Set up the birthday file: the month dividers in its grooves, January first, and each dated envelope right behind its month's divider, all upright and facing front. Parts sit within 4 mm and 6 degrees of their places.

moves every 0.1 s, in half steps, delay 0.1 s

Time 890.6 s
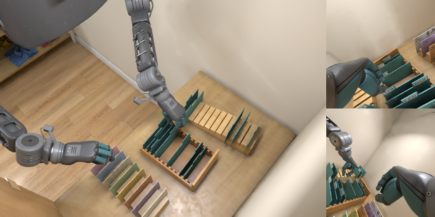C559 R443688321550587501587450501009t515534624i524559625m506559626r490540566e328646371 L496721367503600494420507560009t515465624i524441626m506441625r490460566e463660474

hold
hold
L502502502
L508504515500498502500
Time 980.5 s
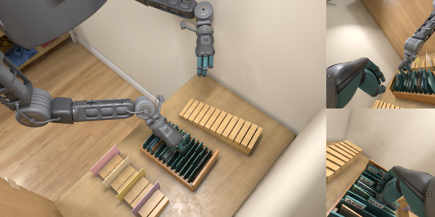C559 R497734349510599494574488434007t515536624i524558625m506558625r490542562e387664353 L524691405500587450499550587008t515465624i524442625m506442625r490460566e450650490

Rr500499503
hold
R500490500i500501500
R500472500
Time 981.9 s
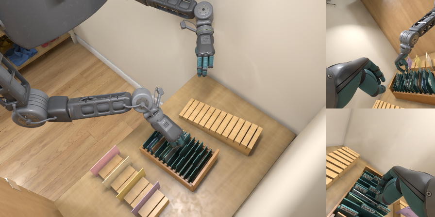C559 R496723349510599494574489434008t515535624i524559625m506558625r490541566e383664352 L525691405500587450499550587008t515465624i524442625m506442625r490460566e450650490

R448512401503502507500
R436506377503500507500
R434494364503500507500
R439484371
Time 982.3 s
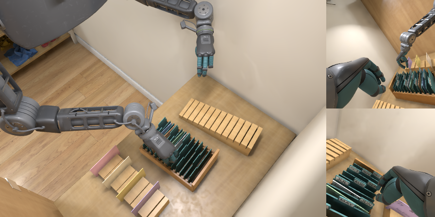C559 R485724328505600496575493434008t515535624i524559625m506558625r490541566e373662340 L524691405500587450499550587008t515465624i524442625m506442625r490460566e450650490

R449476393500500500500
R464478428498498500500
R483488465
hold
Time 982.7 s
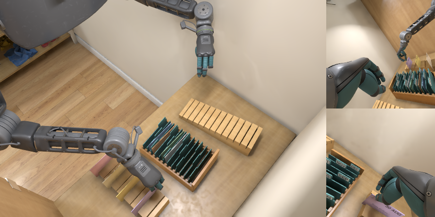C559 R476720309505600496575494434008t515535624i524559625m506558625r490541566e365659332 L524691405500587450499550587008t515465624i524442625m506442625r490460566e450650490

R500500500
hold
hold
R500506500
R500516500
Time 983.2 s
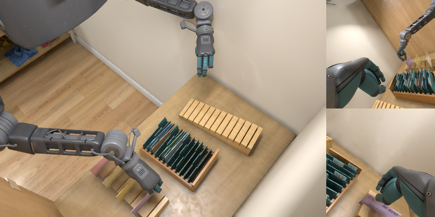C559 R476721308504600496575494434008t515535624i524559625m506558625r490541566e365659332 L524691405500587450499550587008t515465624i524442625m506442625r490460566e450650490

R500530500
R500540500
R500536500
R500524500t500501500i500499500m500499500
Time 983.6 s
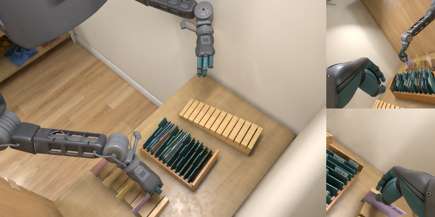C559 R476728308504600496575494434008t515535624i524559625m506558625r490541566e367659333 L524691405500587450499550587008t515465624i524442625m506442625r490460566e450650490

R500512498t500505500i500495500m500495500
R500506500
Rt500505500i500495500m500495500
Rt500504500i500495500m500496500
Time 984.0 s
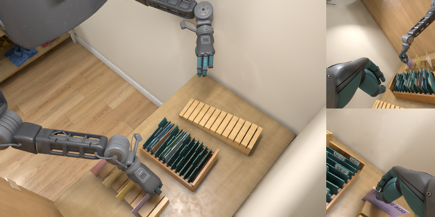C559 R476729308504600496575494434000t515539625i524554626m506554626r490541566e367660334 L524691405500587450499550587008t515465624i524442625m506442625r490460566e450650490

R500500500t501503499i500498499m500498499
Rt501507497i499497498m500497498r500500498
Rt502512495i498496497m499495496r500500497
R500486500m499495497
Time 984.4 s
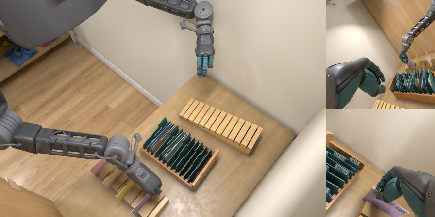C559 R476729308504600496575494434000t515540624i524553625m507553625r490541564e367660334 L524691405500587450499550587008t515465624i524442625m506442625r490460566e450650490

R500464500t501511496r500500497
R505438505r500500497
R512420514t501510497
R528416531i499495499r500500497
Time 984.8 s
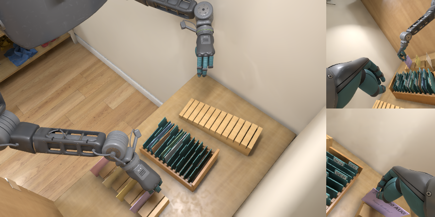C559 R477718309505600496575494434000t515541624i523554625m506553625r490541561e366659333 L524691405500587450499550587008t515465624i524442625m506442625r490460566e450650490

R541426549503500496500e529506506
R555440565505498495500
R562454572507498495500i499494498r500501498
R567466577507498495500
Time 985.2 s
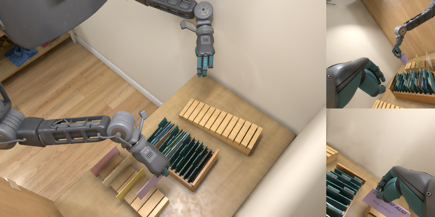C559 R487705321507600499575494435000t515541624i523553626m506553625r490541558e374661336 L524691405500587450499550587008t515465624i524442625m506442625r490460566e450650490

R569472577507498495500e561508527
R569480579507498493500i499495498r500501498e562500507
R569488579507498493500e563498510
R562496574505498495500e559498523
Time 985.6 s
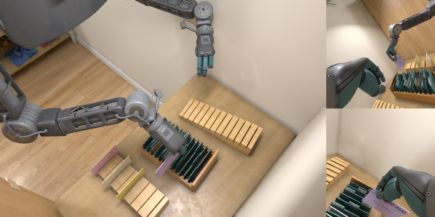C559 R502700338512599503576493435000t515541624i523553625m506553625r490542556e387662340 L524691405500587450499550587008t515465624i524442625m506442625r490460566e450650490

R555500565505498497500
R541506547
R526512530
R512510516
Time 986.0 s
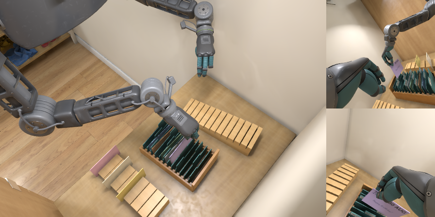C559 R511701349513599505576493436000t515541624i523553625m506553625r490542556e395661346 L525691405500587450499550587008t515465624i524442625m506442625r490460566e450650490

hold
hold
hold
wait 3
R498514500503500494500
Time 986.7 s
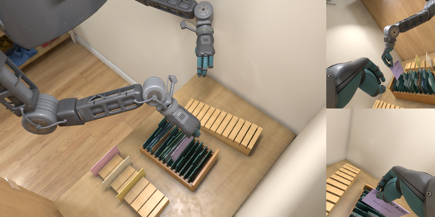C559 R511702349513599505576493436000t515541624i523553625m506553625r490542556e396661346 L524691405500587450499550587008t515465624i524442625m506442625r490460566e450650490

R496530499503500490500
R494552497503500492500
R498566500
R500574500
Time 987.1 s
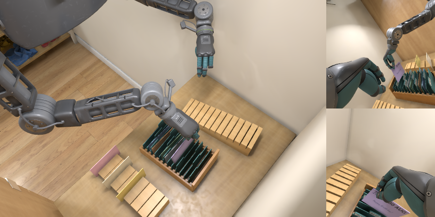C559 R511710349518598507576491436000t515541624i523553625m506553625r490542556e393662347 L524691405500587450499550587008t515465624i524442625m506442625r490460566e450650490

R500572500
R497556495
R495540493498502500500e501500496
R500534500493504503500
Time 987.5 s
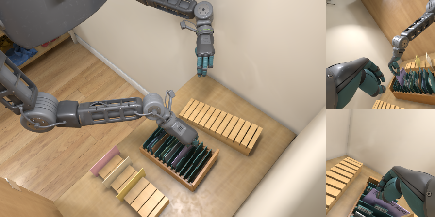C559 R510723349518598507576491435000t515541624i523553625m506553625r490542556e394662348 L524691405500587450499550587008t515465624i524442625m506442625r490460566e450650490

R509538509489506508500
R513542518486506510500e546490519
R512544514487506508500e547488507
R507532505e533490495
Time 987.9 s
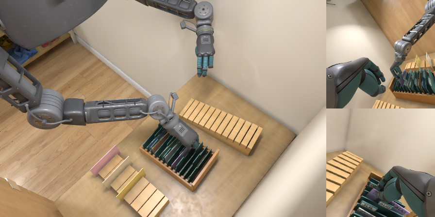C559 R512731350513599499574490433000t515541624i523553625m506553625r490542556e402660351 L525691405500587450499550587008t515465624i524442625m506442625r490460566e450650490

R504516503e516494490
R500506500e505496493
R498502500500500500500e500498498
hold
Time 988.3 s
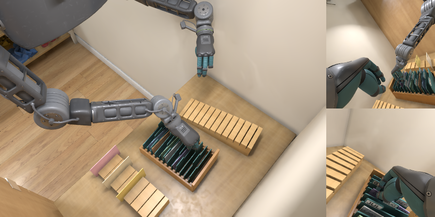C559 R512735351512599497573489433000t515541624i523553625m506553625r490542556e404659349 L524691405500587450499550587008t515465624i524442625m506442625r490460566e450650490

hold
hold
Rt500508497i499496498m500497498r500501500
Rt500503499i500499499m500499499r500501500
Rt500499500i500501500m500501500r500499500
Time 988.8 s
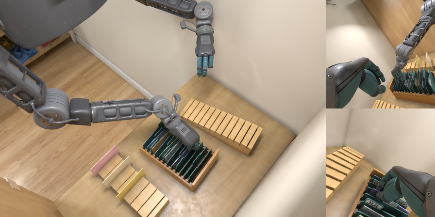C559 R512734351512599497573489433000t514540624i523553625m506554625r490543556e404659349 L524691405500587450499550587008t515465624i524442625m506442625r490460566e450650490

Rt500497500i500503500m500503500r500499500
Rt500496500i500504500m500503500
Ri500503500
Rm500502500r500499503
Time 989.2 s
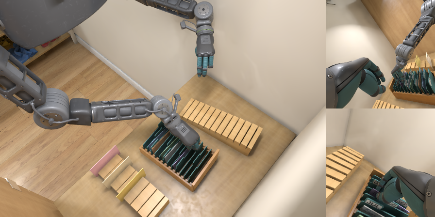C559 R512734351512599497573489433004t514537624i523557625m506557625r490542556e404659349 L524691405500587450499550587008t515465624i524442625m506442625r490460566e450650490

Rr500499505
Rr500499505
Rr500499505
hold
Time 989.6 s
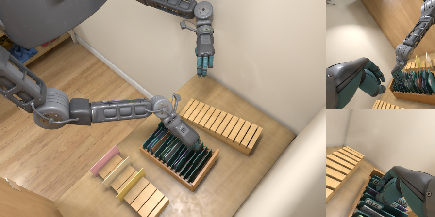C559 R512734351512599497573489433006t514536624i523558625m506557625r490541560e404659349 L524691405500587450499550587008t515465624i524442625m506442625r490460566e450650490

hold
R498472500t501499500i500501500m500502501e494500475
R490446498e482502461
R459444492r500500501e447508460
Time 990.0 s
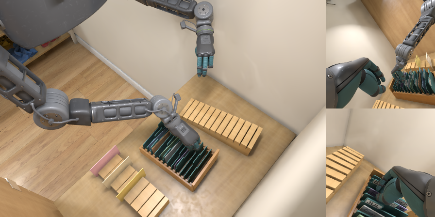C559 R512731351512599497573489433007t515536624i523558625m506558625r490540563e402660345 L525691405500587450499550587008t515465624i524442625m506442625r490460566e450650490

R423464490r500500502e416514467
R401476489r500500502e400512469
R399478487r500500502e396508480
R401478487
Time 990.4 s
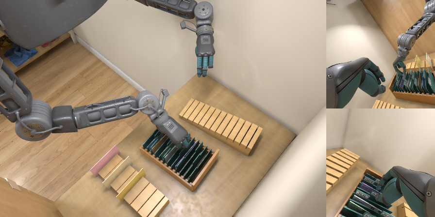C559 R496723349512599497573489433008t515535624i523559625m506559626r490540565e383662339 L524691405500587450499550587008t515465624i524442625m506442625r490460566e450650490

R407480488
R441486491
R478496497
R500500500
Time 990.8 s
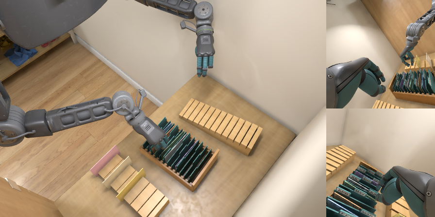C559 R481719346512599497573489433008t515535624i523559625m506559626r490540566e370661337 L524691405500587450499550587008t515465624i524442625m506442625r490460566e450650490

hold
hold
R500500502
R493502503502500500500e491500509
